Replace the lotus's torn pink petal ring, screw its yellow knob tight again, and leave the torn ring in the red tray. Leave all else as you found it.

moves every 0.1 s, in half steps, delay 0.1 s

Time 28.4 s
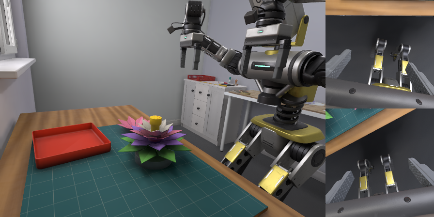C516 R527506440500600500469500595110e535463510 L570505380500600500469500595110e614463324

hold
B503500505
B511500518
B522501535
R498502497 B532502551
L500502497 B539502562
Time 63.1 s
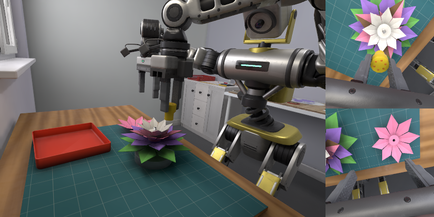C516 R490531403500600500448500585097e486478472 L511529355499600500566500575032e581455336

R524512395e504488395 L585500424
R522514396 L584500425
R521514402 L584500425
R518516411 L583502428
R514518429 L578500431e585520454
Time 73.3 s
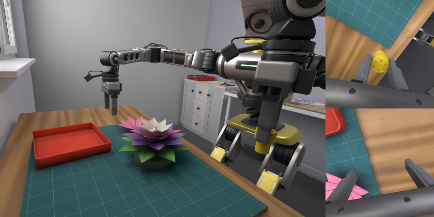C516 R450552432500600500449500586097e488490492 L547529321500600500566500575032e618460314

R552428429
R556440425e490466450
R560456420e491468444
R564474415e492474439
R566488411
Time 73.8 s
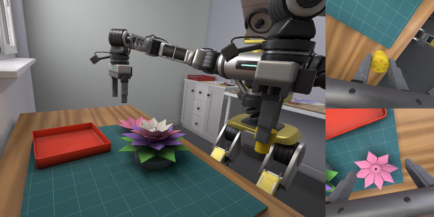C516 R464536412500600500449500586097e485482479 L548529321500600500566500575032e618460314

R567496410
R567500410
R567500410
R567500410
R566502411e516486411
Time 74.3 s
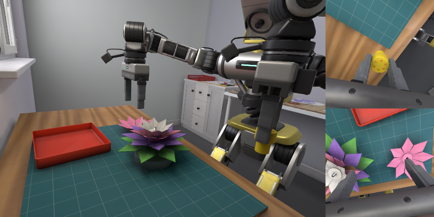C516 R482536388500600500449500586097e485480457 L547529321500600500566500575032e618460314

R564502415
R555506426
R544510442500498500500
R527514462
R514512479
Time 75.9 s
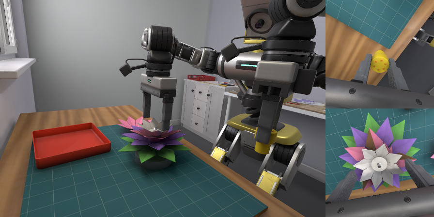C516 R497543367499600500449500586097e490482438 L548529321500600500566500575032e618460314

R500518500
R500510500
R500504500
R500502500
R500500500500500500497
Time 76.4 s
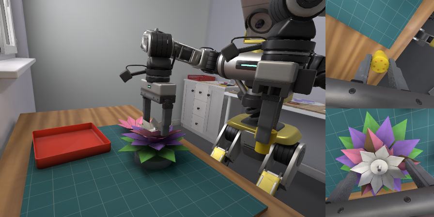C516 R497545367499600500449500586097e489483438 L548529321500600500566500575032e618460314

R500500500
R500500500500500500497
hold
R500500500500500500497
hold
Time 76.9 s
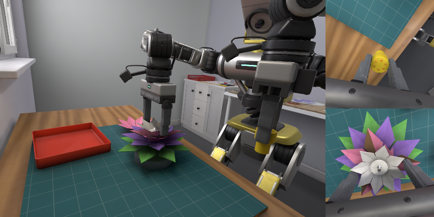C516 R497545367499600500449500586088e489483438 L548529321500600500566500575032e618460314

R500500500500500500497
hold
R500500500500500500497
hold
R500500500500500500497
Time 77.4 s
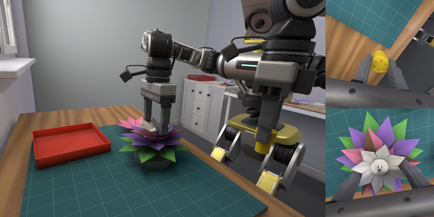C516 R497545367499600500449500586083e489483438 L548529321500600500566500575032e618460314

hold
hold
hold
R500496500500500500497
R500492500
R500482500
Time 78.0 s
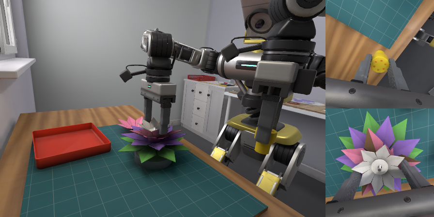C516 R497544367499600500449500586081e489483438 L547529321500600500566500575032e618460314

R500474500
R500466500
R500464500
R500470500
R500478500
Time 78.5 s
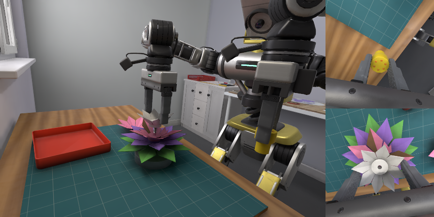C516 R497536367499600499449500586080e490479439 L548529321500600500566500575032e618460314

R500488500
hold
hold
R493500510
R482500523
R468500544
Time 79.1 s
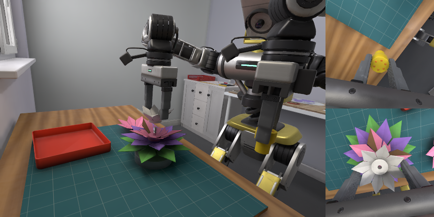C516 R496535368499600500449500586080e489479441 L548529321500600500566500575032e618460314

R454502562e481498562
R442502576e480500577
R435502586e484504585
R431502592502500499500
R432500593
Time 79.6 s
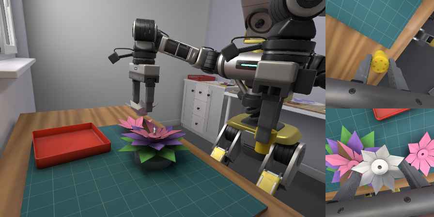C516 R482535387500600499449500586080e485480462 L548529321500600500566500575032e618460314

R434500592
R433502590
R431502592
R431502592e511510572
R433502590e514508565
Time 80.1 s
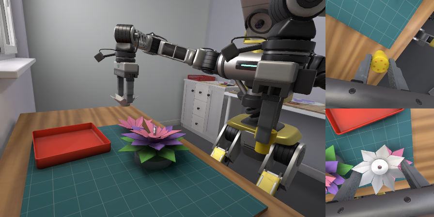C516 R465536411500600500449500586080e486484482 L547529321500600500566500575032e618460314

R432502589e514510555
R436506585
R442512579
R454530562
R466548545
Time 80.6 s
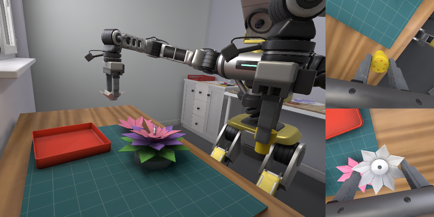C516 R448538434500600500449500586080e489487494 L548529321500600500566500575032e618460314

R481568524
R493582510
R498586501
R500578500
R500562500e498514497
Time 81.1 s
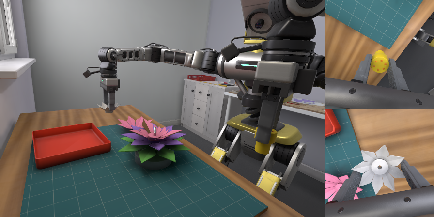C516 R445555439500600500449500586080e489493495 L548529321500600500566500575032e618460314

R500546500e497504492
R499528498e498500494
R499516498e500508500
Re501502502
R501502502
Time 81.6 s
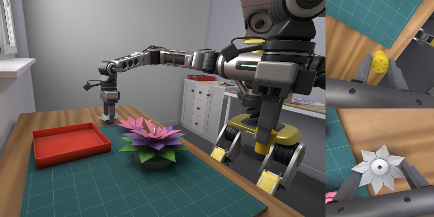C516 R445567439500600500449500586080e488495494 L547529321500600500566500575032e618459314

hold
hold
R500500500500500500517
hold
hold
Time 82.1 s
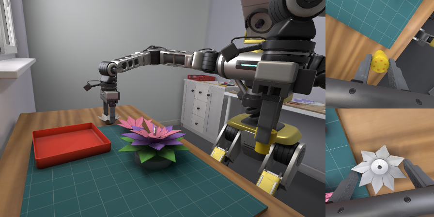C516 R445567439500600500449500586097e488495494 L548529321500600500566500575032e618460314

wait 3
R500494500
R500486500
R500468500
R502450499
R502430499
